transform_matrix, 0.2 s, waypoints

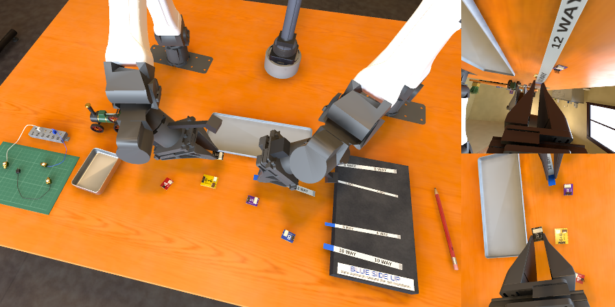R 362 -82 54, -11 51 -85, 98 18 -2, 19. L 383 40 48, 10 -74 -66, 99 13 1, 12. Camera 651 56 620, -46 -15 -87, -30 95 -1
right matrix: -0.144 0.984 -0.106 0.362 0.843 0.178 0.508 -0.082 0.519 -0.016 -0.855 0.054; gripper: 0.019
left matrix: -0.083 0.991 0.103 0.383 0.657 0.132 -0.743 0.040 -0.750 0.006 -0.662 0.048; gripper: 0.012

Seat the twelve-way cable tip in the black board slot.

right matrix: -0.142 0.984 -0.105 0.361 0.843 0.176 0.509 -0.078 0.519 -0.016 -0.855 0.054; gripper: 0.014
left matrix: -0.100 0.989 0.109 0.366 0.653 0.148 -0.743 0.012 -0.751 -0.003 -0.660 0.050; gripper: 0.007
